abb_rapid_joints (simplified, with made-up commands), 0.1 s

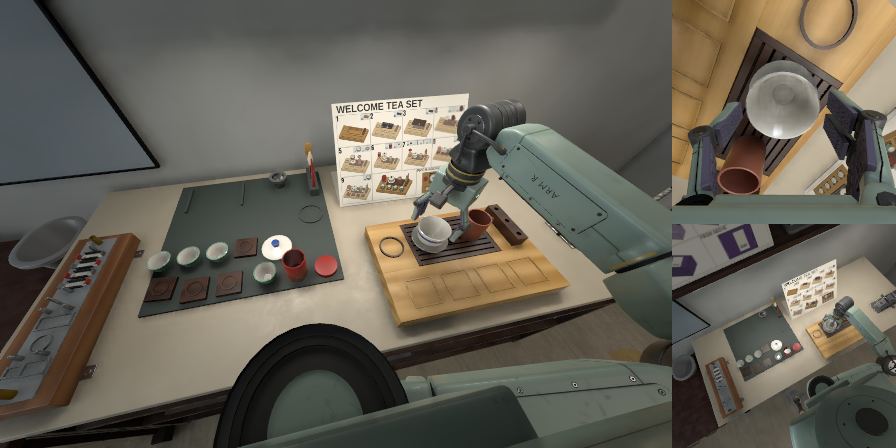R joints 105 102 -78 112 -74 97 -111, 529 -321 112, 0 0 -100, 86 51 0, 87. Torso joints 605. Base. Head -11 50. Camera 231 -15 530, 63 -12 -77, -19 -98 0
MoveAbsJ [104.5,101.9,-77.5,112.0,-74.2,96.6,-110.7], v10, fine, tool0;
g_MoveTo 87.3;
Set_torso [605.1];
Set_base [0.0,0.0,0.0];
Set_head [-11.0,50.1];

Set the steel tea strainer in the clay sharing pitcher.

MoveAbsJ [102.3,103.8,-75.6,112.8,-71.6,97.4,-107.0], v150, fine, tool0;
